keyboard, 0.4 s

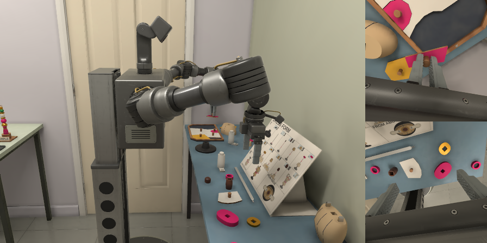R 249 391 882, 0 100 0, 5 0 -100, 110. L 223 518 1836, 0 100 0, -65 0 76, 13. Base. Camera 627, 1 30 95, 100 -2 0

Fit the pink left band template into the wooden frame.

L> a13 f47 w24 q21 x13
